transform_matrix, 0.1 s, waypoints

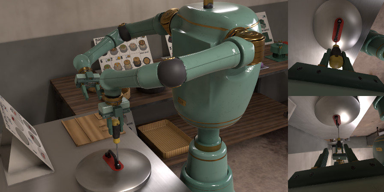R 441 -266 268, 9 87 -48, -99 2 -16, 50. L 446 -3 231, 0 -1 -100, -100 -1 0, 33. Base. Camera 874 1126 913, -40 -82 -41, -89 46 -3
right matrix: 0.133 -0.987 0.094 0.441 -0.493 0.016 0.870 -0.266 -0.860 -0.162 -0.485 0.268; gripper: 0.050
left matrix: 0.013 -1.000 -0.002 0.446 -1.000 -0.013 -0.012 -0.003 0.012 0.002 -1.000 0.231; gripper: 0.033
base: 0.000 0.000 0.000

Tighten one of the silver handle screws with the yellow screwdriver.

right matrix: 0.133 -0.987 0.092 0.440 -0.500 0.013 0.866 -0.266 -0.856 -0.161 -0.491 0.268
left matrix: 0.662 -0.749 0.005 0.445 -0.749 -0.662 -0.007 -0.004 0.008 0.001 -1.000 0.230; gripper: 0.000
